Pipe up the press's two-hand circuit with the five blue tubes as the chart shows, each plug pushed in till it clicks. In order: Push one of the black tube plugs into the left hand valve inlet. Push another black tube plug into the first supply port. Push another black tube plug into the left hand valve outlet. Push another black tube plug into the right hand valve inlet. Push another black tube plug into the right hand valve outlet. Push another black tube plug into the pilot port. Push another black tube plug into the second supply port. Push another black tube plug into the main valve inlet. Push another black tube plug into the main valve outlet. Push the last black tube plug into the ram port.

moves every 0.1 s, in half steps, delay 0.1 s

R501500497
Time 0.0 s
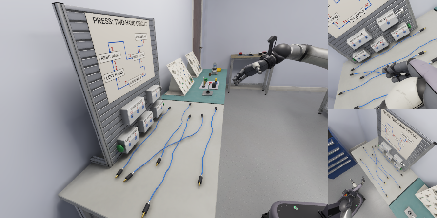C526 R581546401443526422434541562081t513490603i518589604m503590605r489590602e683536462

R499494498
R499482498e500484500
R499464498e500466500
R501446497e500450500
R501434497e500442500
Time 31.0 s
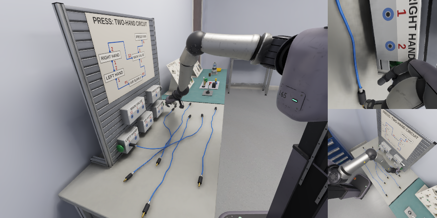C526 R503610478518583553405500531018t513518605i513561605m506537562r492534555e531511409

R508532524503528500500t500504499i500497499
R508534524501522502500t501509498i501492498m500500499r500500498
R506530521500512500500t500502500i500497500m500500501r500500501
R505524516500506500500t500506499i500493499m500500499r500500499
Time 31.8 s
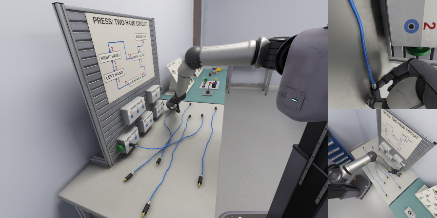C526 R505619484526582550411500546011t512523604i513556605m505536562r492534555e530524407

Rt500498500
hold
hold
Rt501505500i500496500
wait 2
Rt500505500i500496500
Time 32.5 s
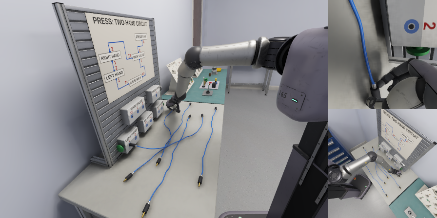C526 R505619484526582550411500546009t512524604i513555605m505536562r492534555e530524408

Ri500496500
Rt500505500i500496500
Rt500501500
Rt501509497i501491497m500500499
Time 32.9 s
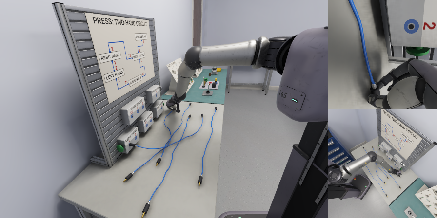C526 R505619484526582550411500546004t512528605i513552606m505537562r492534555e530524407

Rt502518493i503482493m500500497r500500498
hold
Rt501510496i502490496m500500497r500500497
Rm500500497
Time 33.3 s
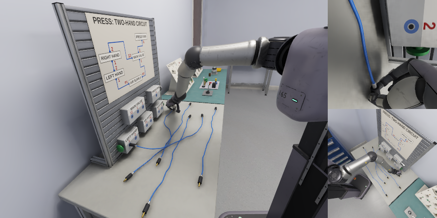C526 R505619484526582550411500546001t512530604i513551605m505537560r492534554e530524407

Rr500500498
R502498499m500500497r500500498
hold
Rm500500497r500500498
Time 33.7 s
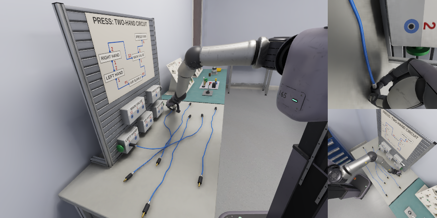C526 R505619484526582550411500546002t512529604i513551605m505537557r492534551e530524407

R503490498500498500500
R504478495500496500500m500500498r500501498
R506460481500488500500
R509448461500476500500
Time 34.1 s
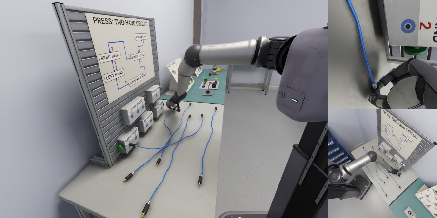C526 R505617484525582551411500545002t512529604i514551605m505537554r492534549e530522408

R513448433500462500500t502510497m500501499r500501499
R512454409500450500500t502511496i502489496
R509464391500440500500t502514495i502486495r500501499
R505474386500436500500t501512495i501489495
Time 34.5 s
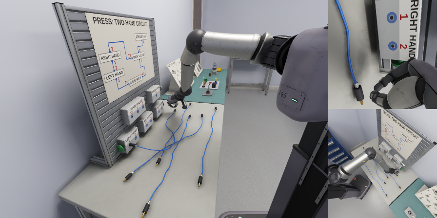C526 R507609473513582555403500523000t514535602i515544603m505538553r492536548e531509408

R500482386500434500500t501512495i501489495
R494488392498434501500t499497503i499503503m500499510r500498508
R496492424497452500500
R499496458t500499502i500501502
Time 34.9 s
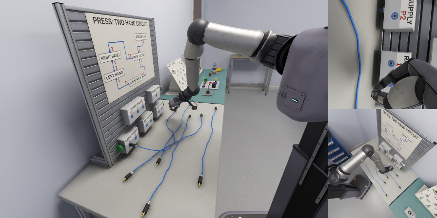C526 R505606454492582557401500486000t512535603i514545604m506536558r492534551e532501405

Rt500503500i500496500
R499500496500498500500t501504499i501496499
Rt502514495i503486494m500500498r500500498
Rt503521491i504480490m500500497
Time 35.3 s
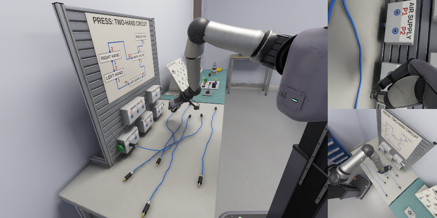C526 R505606451488583555402500479000t512535604i514544605m505537563r492534555e532500404

Rt501514495i501487495r500500498
R500492510500510500500t502508496i500492496
R500486527500524500500t503496499i500503499m500500501r500500501
R497488547500540500500t502486500i499513500m500500502r500500502
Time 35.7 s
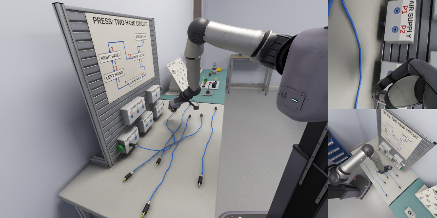C526 R505605452490583556402500482000t511537604i515543605m505537560r492534553e532500404

R497498560500550500500t501484501i498515501
R496510568500556500500m500500502
R497518570500558500500r500500501
R497522560501550502500t500498500i499501500
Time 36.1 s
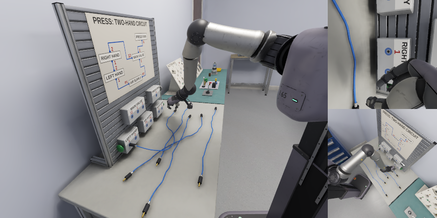C526 R505605463506583556401500511013t512522604i513558606m505537562r492534555e532501404

R498524541501538502500
R499518523501522502500
hold
hold
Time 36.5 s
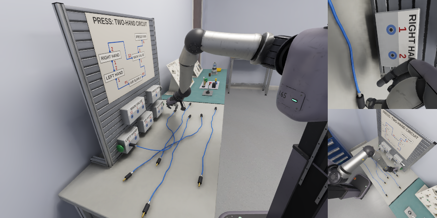C526 R505609470517583553405500531014t512521604i513558606m505537563r492534556e529509403

hold
R506514515502514499500
R508530531502524499500t500501500
R511542539500526500500
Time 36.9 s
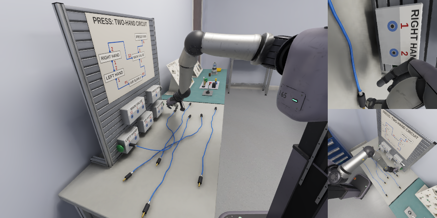C526 R506611471520582553406500535014t512521604i513558606m505537563r492534556e529510402

R512542536500520500500
R513534528500512500500
R510522517
R506510508
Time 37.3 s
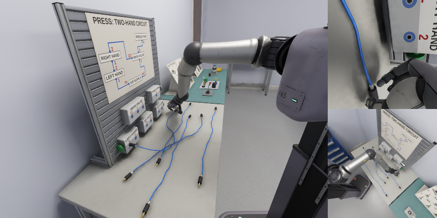C526 R507618477526582550411500546013t513522604i513558606m505537563r492534556e528520403

hold
hold
hold
Rt500504500i500495500
Ri500494500
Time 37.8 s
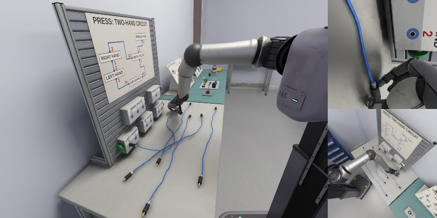C526 R508619478526582550411500546013t512522604i512558605m505537563r492534556e528521404

hold
Rt500503500i501492499
Rt500503500i501492499
Rt500503500
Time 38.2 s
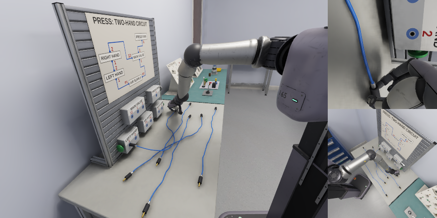C526 R508619478526582550411500546007t513526604i513554606m505537563r492534556e528521404

R503500498t500501500i500497500
Rt501508498i502490497m500500499r500500499
Rt502517494i504481492m500500497r500500497
Rt503524490i505475487
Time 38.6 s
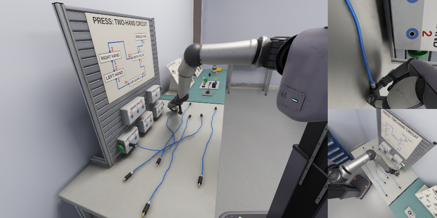C526 R508618478526582550411500546004t513527604i513550606m505537563r492534556e528521404

Rm500500497
Rt505523490i499477488m500500497r500500498
Rt508524490r500500498
Ri503478489m500500497r500500498
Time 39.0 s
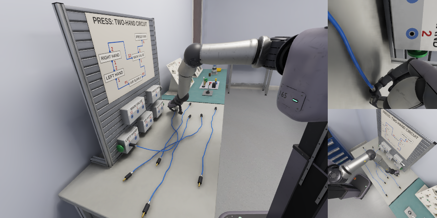C526 R508618478526582550411500546002t509528604i514547605m505537559r492534553e528521404

hold
Rt507525489i504478490m500500497r500500498
R502498499
R500486497500496500500
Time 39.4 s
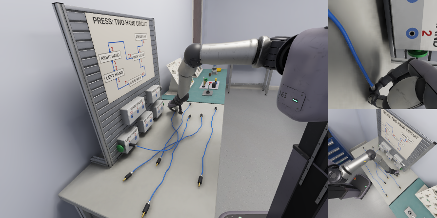C526 R508618478526582550411500546002t512528604i514548605m506537556r492534550e528521404

R498468491500492500500m500501498r500501498
R494452472500478500500t502517494i503483493
R489444448500464500500t501510497i502489496
R484448422500448500500m500500499r500501499
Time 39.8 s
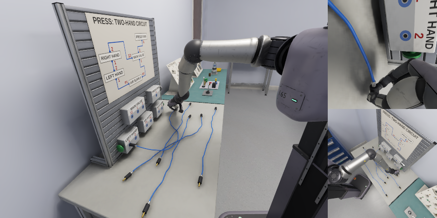C526 R508615477524582551409500542002t515529604i513549606m506538553r492535548e529516405

R478458404500438500500t501512496i502488495
R476470393500430500500t501515495i503485494r500501499
R473478390500426500500t501518493i503483493
R475486392499424498500t501520492i503481491
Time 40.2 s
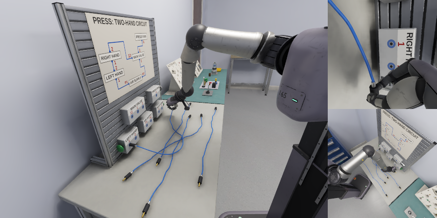C526 R503607463505582557400500509003t515528604i513549605m506538553r492536547e531504404

R474490395497424500500t501522491i503478490
R474494397497424500500t502524489i504476488
R472494399498424501500
R472496399500424500500t504523490
